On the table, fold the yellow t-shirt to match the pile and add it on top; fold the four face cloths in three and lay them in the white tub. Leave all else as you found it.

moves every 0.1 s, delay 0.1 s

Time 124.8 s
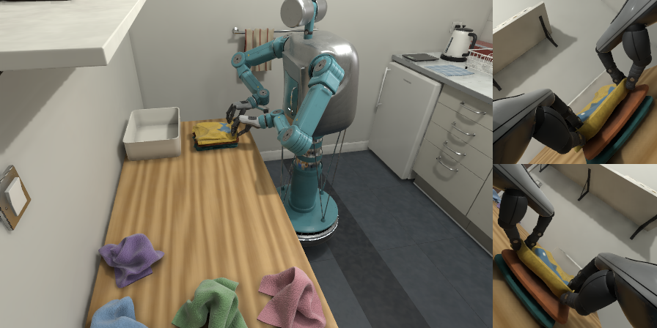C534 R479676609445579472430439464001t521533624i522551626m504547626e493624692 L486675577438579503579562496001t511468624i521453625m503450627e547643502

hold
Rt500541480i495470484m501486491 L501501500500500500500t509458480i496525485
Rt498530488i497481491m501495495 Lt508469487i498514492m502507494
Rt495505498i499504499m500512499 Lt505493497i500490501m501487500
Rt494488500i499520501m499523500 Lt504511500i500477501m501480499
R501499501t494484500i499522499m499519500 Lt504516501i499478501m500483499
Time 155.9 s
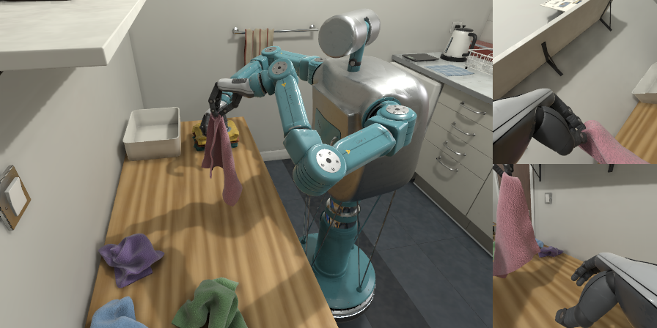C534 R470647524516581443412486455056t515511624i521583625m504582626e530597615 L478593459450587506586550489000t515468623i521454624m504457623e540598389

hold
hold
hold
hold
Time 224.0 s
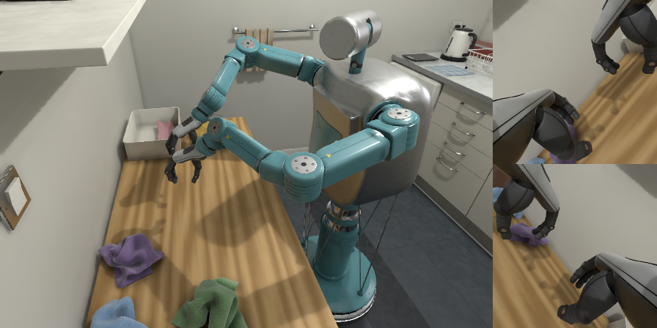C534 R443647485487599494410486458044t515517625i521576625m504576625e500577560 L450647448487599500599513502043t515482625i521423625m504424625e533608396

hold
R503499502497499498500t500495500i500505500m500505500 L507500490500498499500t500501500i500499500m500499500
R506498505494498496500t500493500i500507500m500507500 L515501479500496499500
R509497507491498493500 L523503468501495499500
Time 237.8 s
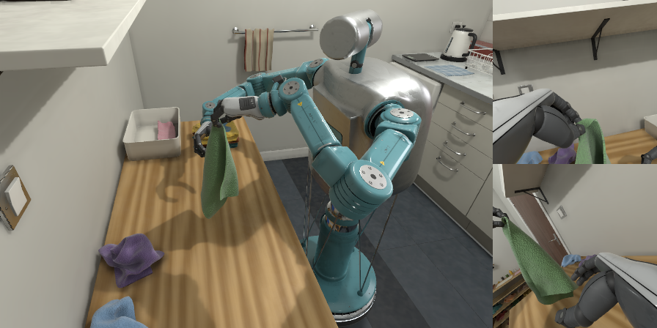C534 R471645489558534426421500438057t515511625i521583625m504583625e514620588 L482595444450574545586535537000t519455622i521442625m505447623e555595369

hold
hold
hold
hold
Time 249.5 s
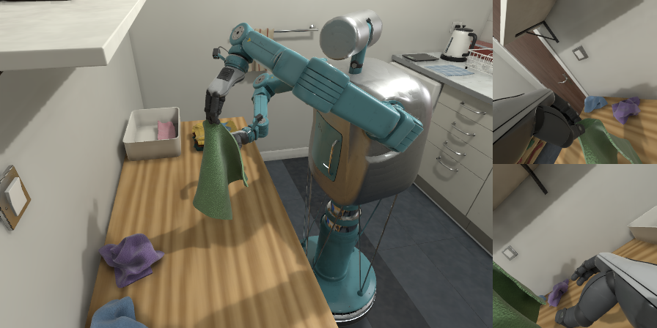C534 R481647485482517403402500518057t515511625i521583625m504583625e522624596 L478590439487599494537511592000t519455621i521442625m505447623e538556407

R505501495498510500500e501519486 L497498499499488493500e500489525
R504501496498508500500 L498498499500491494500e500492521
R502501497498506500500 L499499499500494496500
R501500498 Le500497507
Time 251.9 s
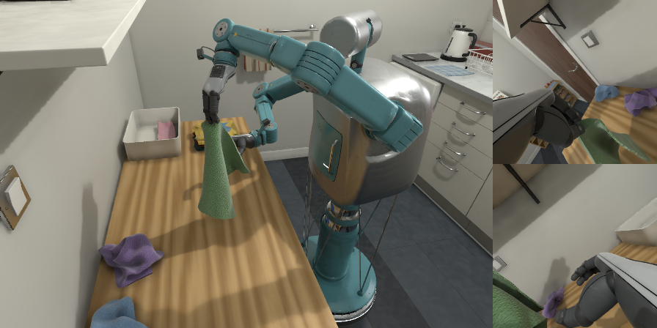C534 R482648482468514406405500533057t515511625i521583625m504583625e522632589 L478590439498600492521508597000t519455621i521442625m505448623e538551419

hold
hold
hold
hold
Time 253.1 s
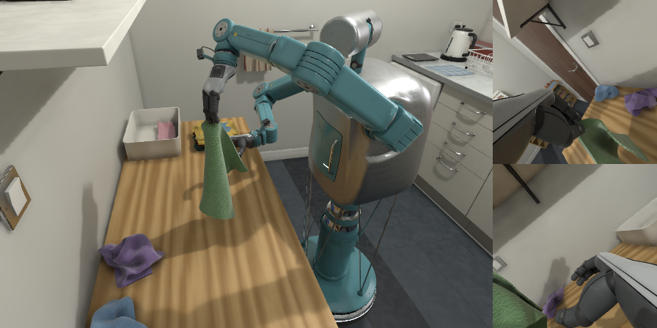C534 R482648482468514406405500533057t515511625i521583625m504583625e522632589 L478590439498600492521508597000t519455621i521442625m505448623e538551419

hold
hold
hold
hold
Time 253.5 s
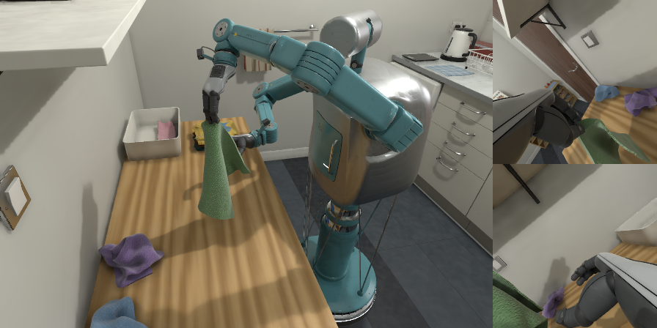C534 R482648482468514406405500533057t515511625i521583625m504583625e522632589 L478590439498600492521508597000t519455621i521442625m505448623e538551419

hold
hold
hold
hold
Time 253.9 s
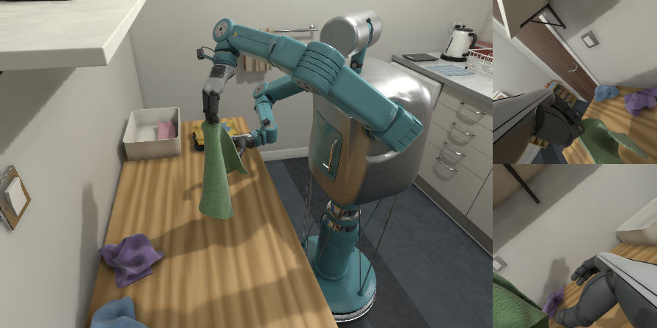C534 R482648482468514406405500533057t515511625i521583625m504583625e522632589 L478590439498600492521508597000t519455621i521442625m505448623e538551419

hold
hold
hold
hold
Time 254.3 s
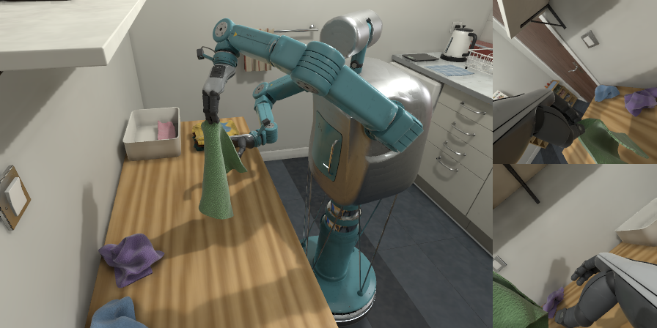C534 R482648482468514406405500533057t515511625i521583625m504583625e522632589 L478590439498600492521508597000t519455621i521442625m505448623e538551419

hold
hold
hold
hold
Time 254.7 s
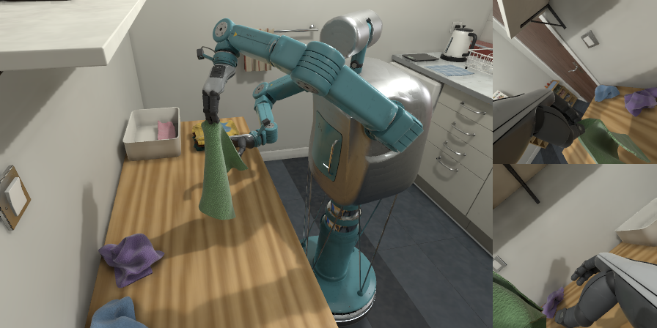C534 R482648482468514406405500533057t515511625i521583625m504583625e522632589 L478590439498600492521508597000t519455621i521442625m505448623e538551419

hold
hold
hold
hold
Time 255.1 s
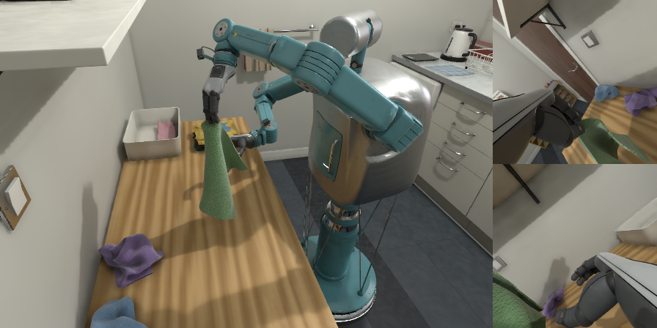C534 R482648482468514406405500533057t515511625i521583625m504583625e522632589 L478590439498600492521508597000t519455621i521442625m505448623e538551419

hold
hold
hold
hold
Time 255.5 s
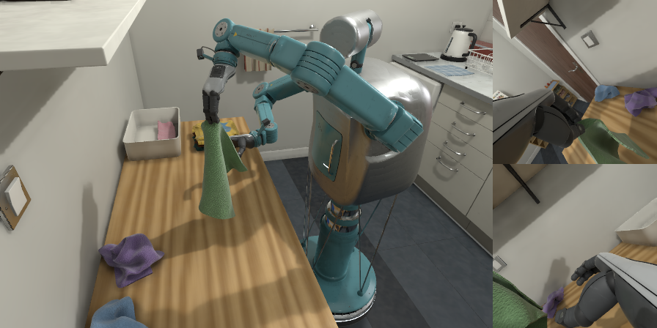C534 R482648482468514406405500533057t515511625i521583625m504583625e522632589 L478590439498600492521508597000t519455621i521442625m505448623e538551419

hold
hold
hold
hold
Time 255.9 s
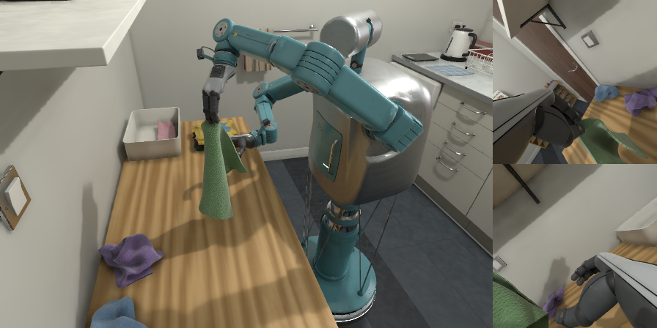C534 R482648482468514406405500533057t515511625i521583625m504583625e522632589 L478590439498600492521508597000t519455621i521442625m505448623e538551419

hold
hold
hold
hold
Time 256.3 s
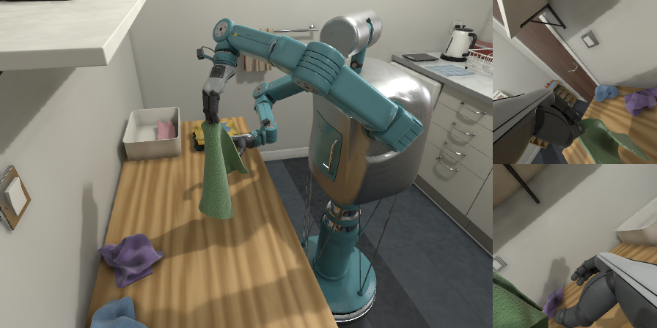C534 R482648482468514406405500533057t515511625i521583625m504583625e522632589 L478590439498600492521508597000t519455621i521442625m505448623e538551419

hold
hold
hold
hold
hold
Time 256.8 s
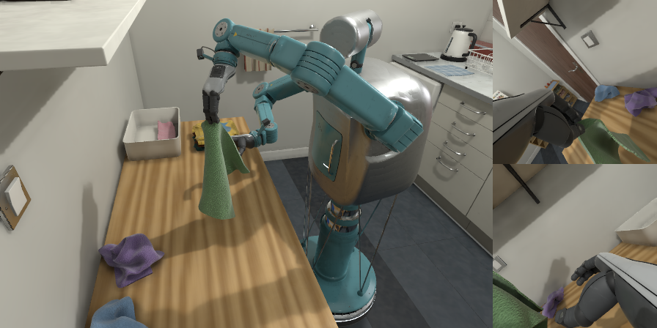C534 R482648482468514406405500533057t515511625i521583625m504583625e522632589 L478590439498600492521508597000t519455621i521442625m505448623e538551419

hold
hold
hold
hold
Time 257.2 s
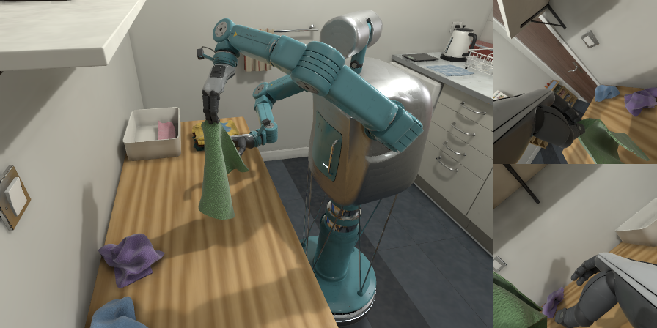C534 R482648482468514406405500533057t515511625i521583625m504583625e522632589 L478590439498600492521508597000t519455621i521442625m505448623e538551419

hold
hold
hold
hold
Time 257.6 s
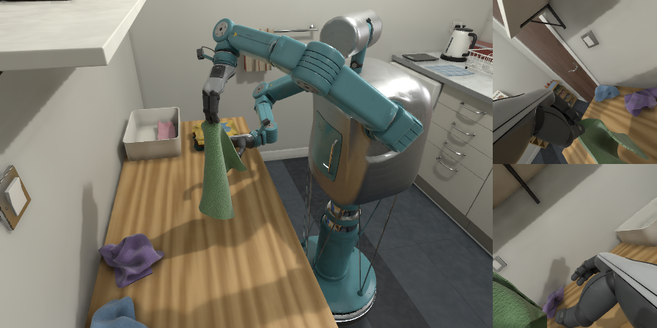C534 R482648482468514406405500533057t515511625i521583625m504583625e522632589 L478590439498600492521508597000t519455621i521442625m505448623e538551419

hold
hold
R495500499500496500500t500503500i500498500m500498500
R488500497500493500500t500506500i500495500m500495500
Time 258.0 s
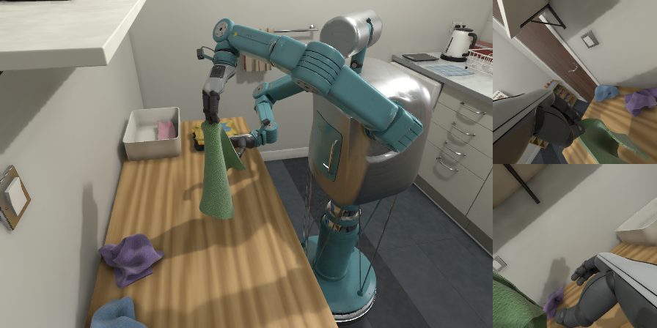C534 R482648482468514406405500533057t515511625i521583625m504583625e522632589 L478590439498600492521508597000t519455621i521442625m505448623e538551419

R482500495500489500500i500495500m500495500
R479501493500486500500t500501500i500499500m500499500
R478500492501485500500t500509499i500495500m500497500
R479500491501485500500t500501500i500498500m500498500
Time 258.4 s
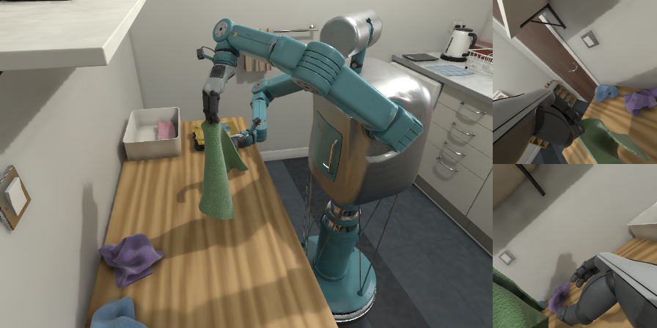C534 R476648480483514403402500518048t515515625i521578625m504579625e520628591 L478590439498600492521509597000t519455621i521442625m505448623e538551419

R480500489500485500500t500506499i500495499m500497499
R482500488500486500500t500497500i500501500m500499500
R483501488501487500500
R484501486501487500500t500497500
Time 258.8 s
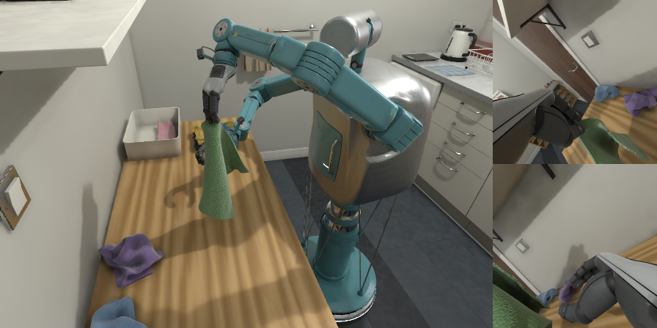C534 R468648475504515401400500496040t515520624i521575625m504576625e517627588 L478590439498600492521509597000t519455621i521442625m505448623e538551419

R485502484501488500500
R486502481501490500500
R487502478501491500500
R489502475501491500500
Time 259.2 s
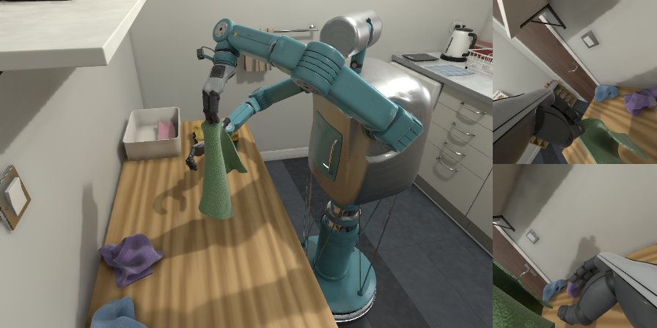C534 R462648468522516404403500478044t515517624i521577625m504576625e516634579 L478590439498600492521509597000t519455621i521442625m505448623e538551419

R492503475501491500500
R496502475501491501500
R500502476500493501500
R503502478500496500500
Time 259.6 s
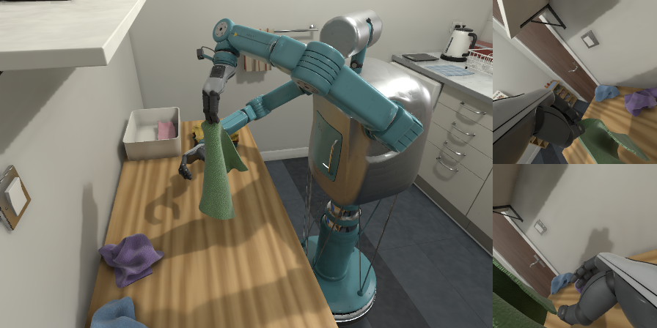C534 R459650458535517408407500464044t515517624i521577625m504576625e513638564 L478590439498600492521509597000t519455621i521442625m505448623e538551419

R505502479
R506503478
R509504478
R510504479
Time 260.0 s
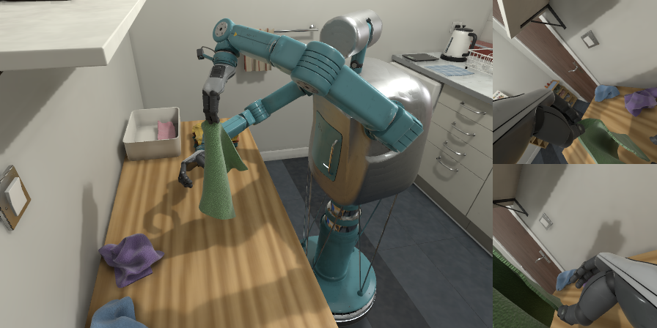C534 R461650448539517409408500461044t515517624i521577625m504576625e512639556 L478590439498600492521509597000t519455621i521442625m505448623e538551419

R509502483
R507502488
R504501495
hold
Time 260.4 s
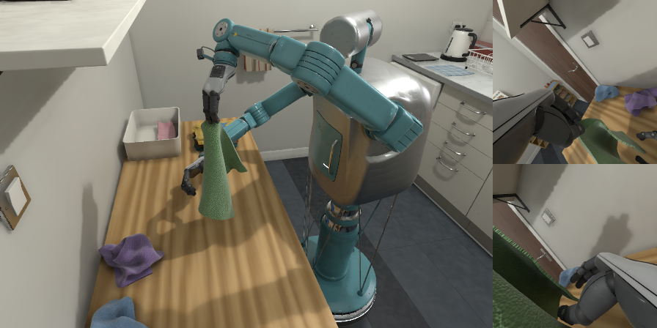C534 R465652441539517409408500461044t515517624i521577625m504576625e512640551 L478590439498600492521509597000t519455621i521442625m505448623e538551419

R500500500
hold
hold
hold
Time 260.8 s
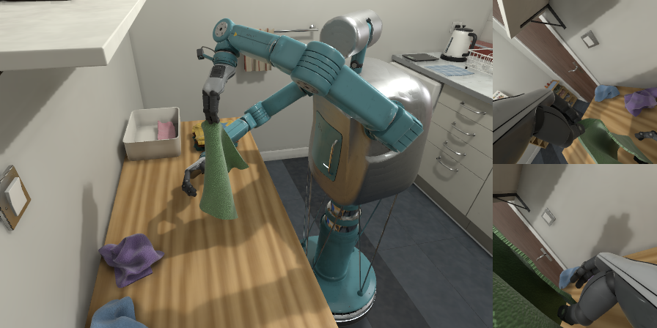C534 R465652441539517409408500461044t515517624i521577625m504576625e512640551 L478590439498600492521508597000t519455621i521442625m505448623e538551419

hold
hold
hold
hold
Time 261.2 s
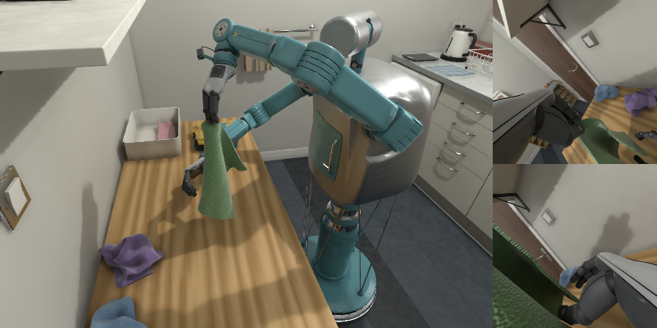C534 R465652441539517409408500461044t515517624i521577625m504576625e512640551 L478590439498600492521508597000t519455621i521442625m505448623e538551419

hold
hold
hold
hold
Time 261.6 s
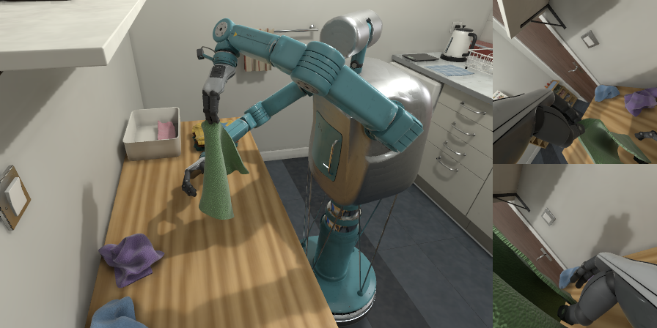C534 R465652441539517409408500461044t515517624i521577625m504576625e512640551 L478590439498600492521508597000t519455621i521442625m505448623e538551419

hold
hold
hold
hold
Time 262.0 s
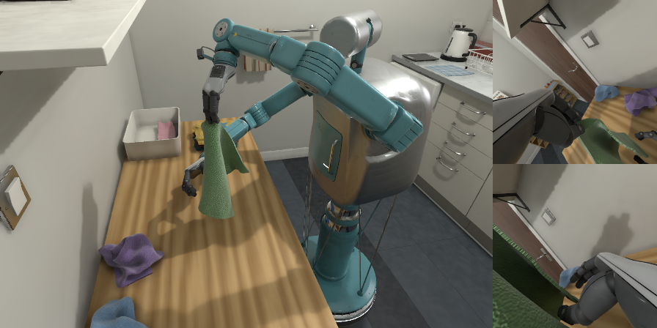C534 R465652441539517409408500461044t515517624i521577625m504576625e512640551 L478590439498600492521508597000t519455621i521442625m505448623e538551419

hold
hold
hold
hold
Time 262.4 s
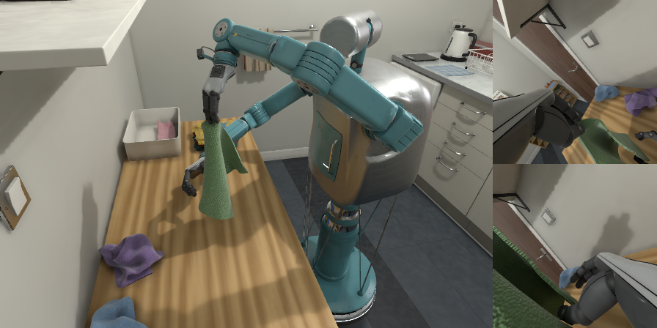C534 R465652441539517409408500461044t515517624i521577625m504576625e512640551 L478590439498600492521508597000t519455621i521442625m505448623e538551419

hold
hold
hold
hold
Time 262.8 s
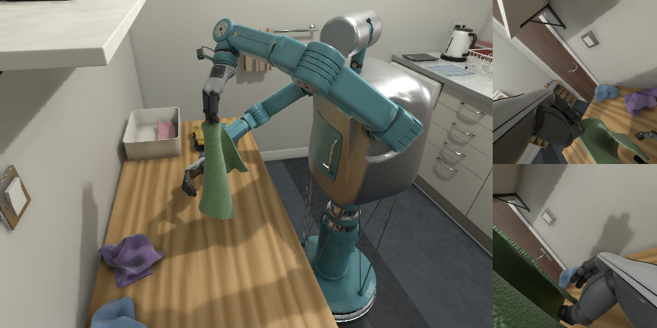C534 R465652441539517409408500461044t515517624i521577625m504576625e512640551 L478590439498600492521508597000t519455621i521442625m505448623e538551419

hold
hold
hold
hold
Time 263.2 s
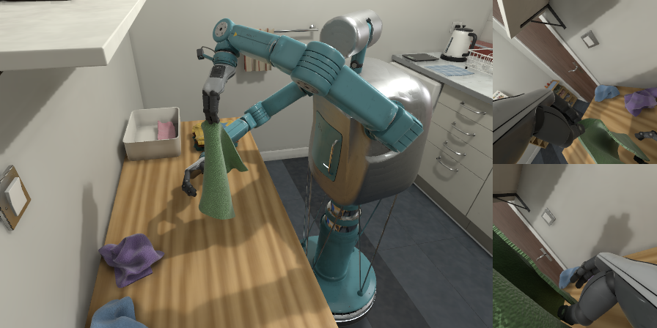C534 R465652441539517409408500461044t515517624i521577625m504576625e512640551 L478590439498600492521508597000t519455621i521442625m505448623e538551419

R501500500t500502500i500498500m500498500
R502501500t500505500i500495500m500495500
R503501501m500495500
R503500501t500504500i500495500m500495500
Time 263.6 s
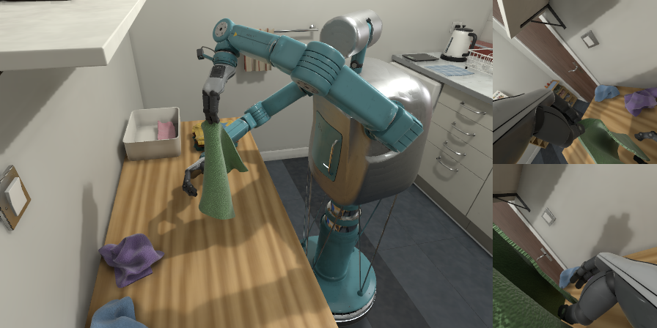C534 R466652441539517409408500461041t515519624i521575625m504574625e512640551 L478590439498600492521508597000t519455621i521442625m505448623e538551419

Rt500504500i500495500m500495500
Ri500495500m500495500
Rt500504500i500495500m500495500
Rt500504500i500495500m500495500
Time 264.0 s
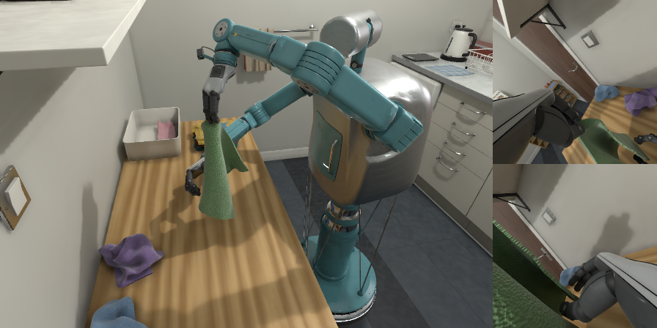C534 R466652441539517409408500461029t515524624i521568625m504568625e512640552 L478590439498600492521508597000t519455621i521442625m505448623e538551419

Rt500504500i500495500m500495500
Rt500504500i500495500m500495500
Rt500504500i500495500m500495500
Rt500504500i500495500m500495500
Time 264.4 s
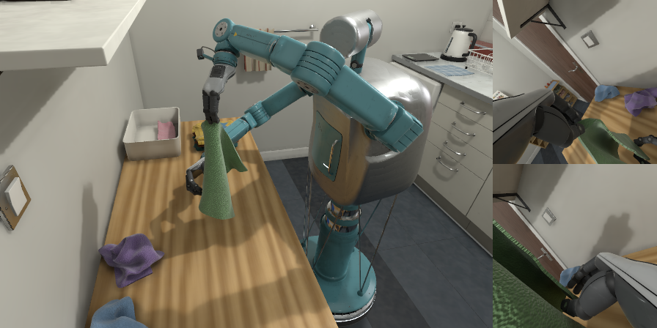C534 R466652441539517409408500461019t515528624i521562625m504562625e512640552 L478590439498600492521508597000t519455621i521442625m505448623e538551419

Rt500504500i500495500m500495500
Rt500504500i500495500m500495500
Rt500505500i500494500m500494500
Rt500505500i500494500m500494500
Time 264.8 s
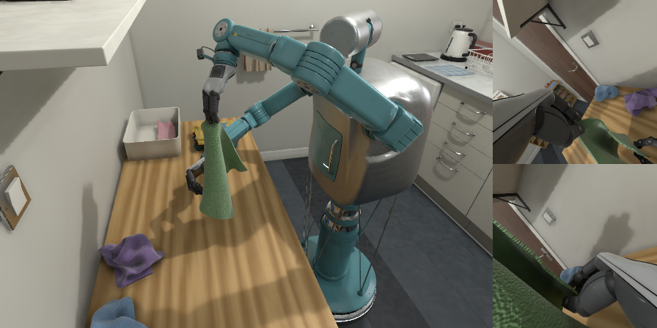C534 R466652441539517409408500461008t516533624i521556626m504555626e512640552 L478590439498600492521508597000t519455621i521442625m505448623e538551419

Rt499505500i500494499m500494499
Rt499505500i500494498m500495499
Rt500506499
Rt501510497i499494498m500496498
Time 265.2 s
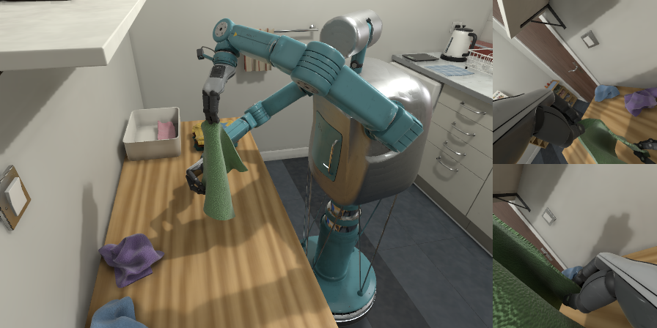C534 R466652441539517409408500461000t515536625i521551626m504550626e512640552 L478590439498600492521508597000t519455621i521442625m505448623e538551419

Rt503525490i498484493m500491495
Rt505538480i497475487m501486492
Rt506542477i498472485m502485491
Rt507541477
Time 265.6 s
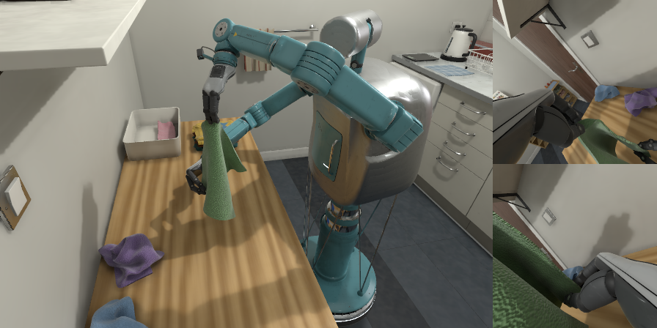C534 R466652441539517409408500461000t514537625i519549625m503549626e512640552 L478590439498600492521508597000t519455621i521442625m505448623e538551419

hold
Ri497474485
hold
hold
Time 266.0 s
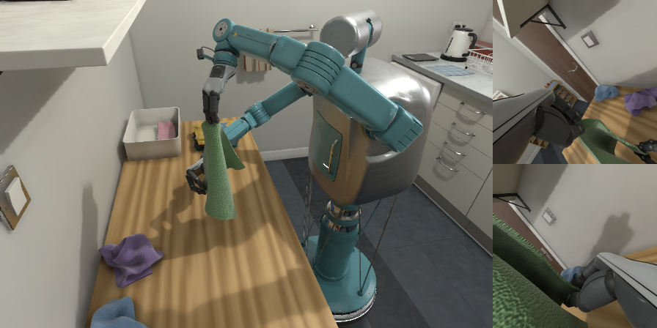C534 R466652441539517409408500461000t515538625i521548625m503548625e512640552 L478590439498600492521508597000t519455621i521442625m505448623e538551419

Rt506541477
Re502503499
Rm502486492e505508497
Re508510495
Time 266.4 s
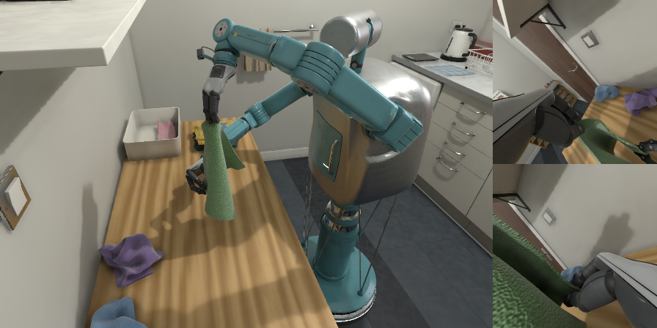C534 R466652441539517409408500461000t515538625i521547625m503548625e512640552 L478590439498600492521508597000t519455621i521442625m505448623e538551419

R500499502501500501500e506508499
R499498510504501502500e500500510 L501500499501503501500e504495495
R498495518507501504500m501486491 L502500499501507503500e509491489
R497491525510502506500 L504500499502510504500e512489484
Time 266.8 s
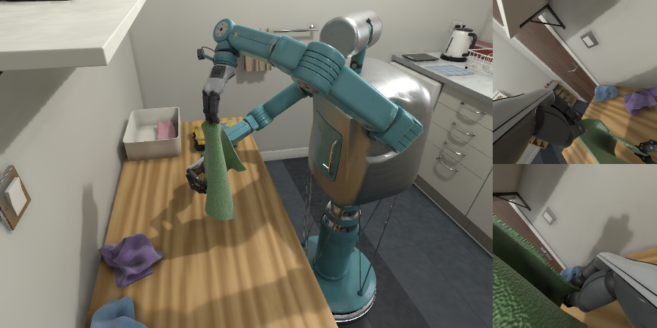C534 R466652443538520410408500461000t515538625i521547625m504548626e514643553 L478590438498600492523508597000t519455621i521442625m505448623e539550418

R498489529512502507500 L504501499502511504500e512493480
R498488530512502508500 L504502498502512504500
R499487529512502507500 L503502498503513504500
R500487527512502507500 L504503498503512504500
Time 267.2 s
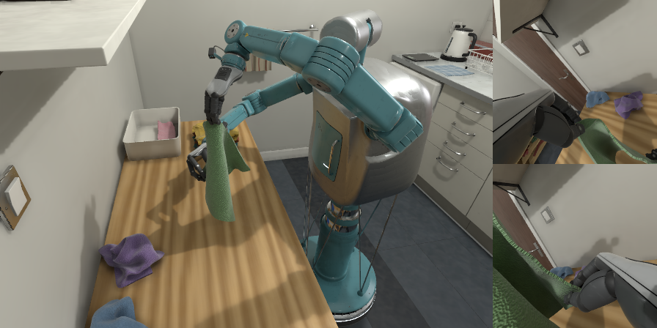C534 R465648454532538413407496464000t515538625i521548625m505548626e509630567 L479590438490599496538508592000t519455621i521442625m505448623e543547410

R500486526513502507500 L504503498503512505500
R500485526513501507500 L504503498503512505500
R500483525512501508500 L504504498502512504500
R501483523512502508500 L504506498502512504500
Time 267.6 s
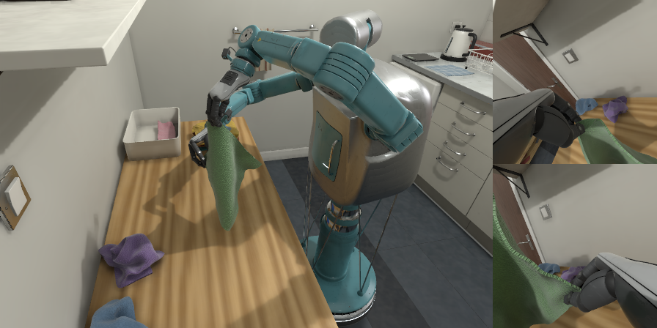C534 R465643466524557421406493466000t515538625i521548625m505548625e509623578 L481591438483599502554507584000t519454621i521442625m505448623e548548400

R502482522513502507500 L503507498503513505500
R503482521513502507500 L503507498503513505500
R503482519513502507500 L504507498502512504500
R503482518512502507500 L504507498502512504500
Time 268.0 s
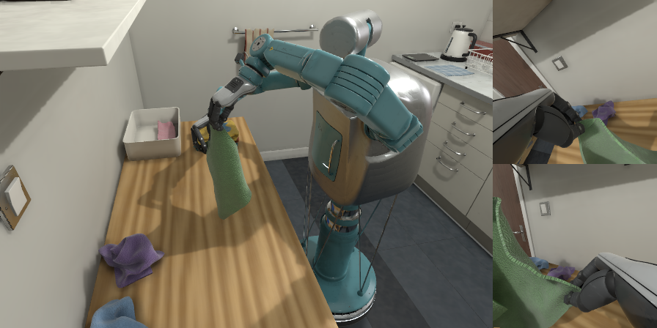C534 R465636477514572432406488467000t515538625i521548625m505548625e510615584 L482594437477597509568509573000t519454621i521442625m505448622e552551390

R504481517512502507500 L503508498503512504500
R505481516513502508500 L503510497503512505500
R505480515513501508500 L504510498502512505500
R505480513513501507500 L504510498502512504500
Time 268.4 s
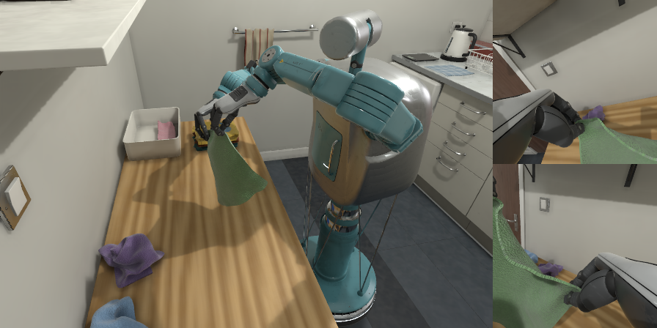C534 R466628485503585447407484468000t515538625i521548625m505548625e509608587 L483598436473595517580511560000t519454621i521442625m505448622e556556381

R506481511513502507500e496479498 L503511498503513504500
R507482508512502507500e495479495 L503511497503513505500
R507481506512502507500 L503512497503512505500
R508481505513502507500 L503513498502512504500
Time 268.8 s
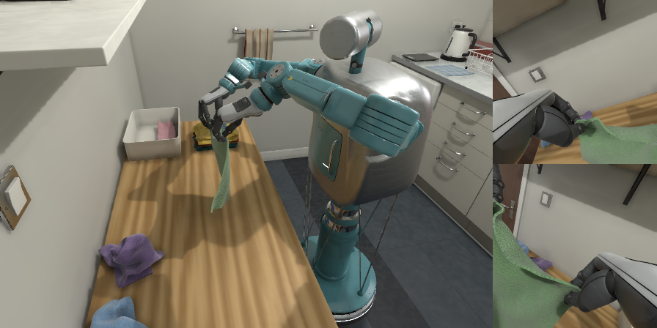C534 R468620490492593463408479467000t515538625i521547625m505548625e508600587 L484602436471592526588516544000t519453621i521442625m505449622e561563373

R508481504513502508500 L503513498502512504500
R508482503513502508500 L503514498503512505500
R508483502512502507500 L503513498503511505500
R506487501509502505500 L502511498502509503500
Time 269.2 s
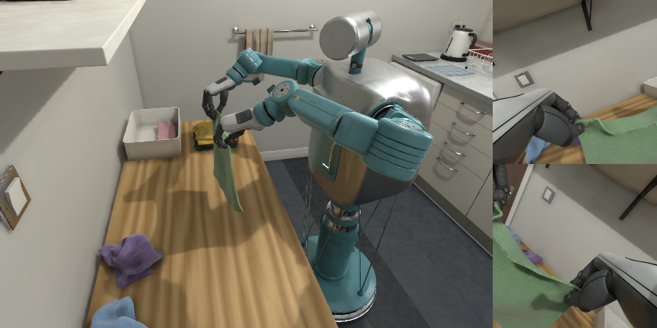C534 R471612493481596481409475466000t515538625i521547625m505548625e505592582 L486608435470589534594520528000t519453621i521442625m505449622e566571366

R504492501506501503500 L501507499501506502500
R502496501
hold
L500500500
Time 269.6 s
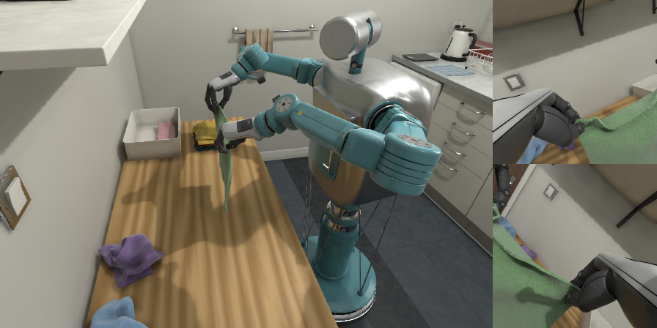C534 R473608494475596491410474465000t515538625i521547625m505548625e503588578 L486611435471588538595523520000t519453621i521442625m505449622e569575363

hold
hold
hold
R500501499
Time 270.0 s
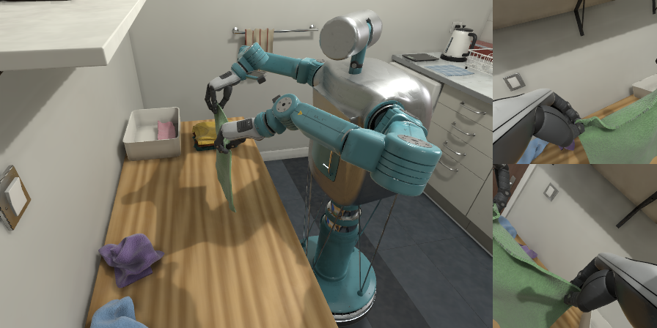C534 R473608494475596491410474465000t515538625i521547625m505548625e503588578 L486611435471587538595523520000t519453621i521442625m505449622e569575363

hold
hold
hold
hold
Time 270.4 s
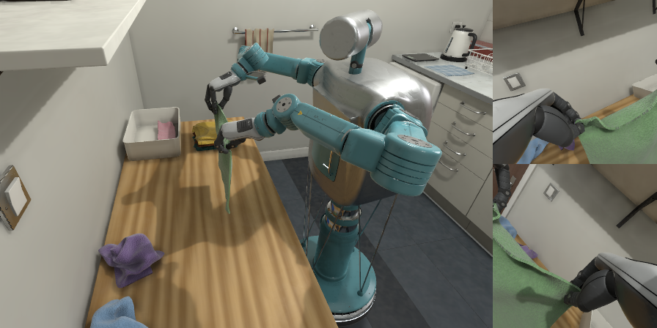C534 R473609494475597491410474465000t515538625i521547625m505548625e503588578 L486611435471587538595523520000t519453621i521442625m505449622e569575363

hold
hold
hold
hold
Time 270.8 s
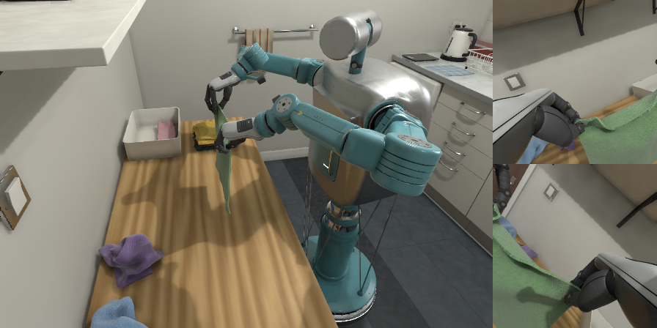C534 R473609494475597491410474465000t515538625i521547625m505548625e503588578 L486611435471587538595523520000t519453621i521442625m505449622e569575363

hold
hold
hold
hold
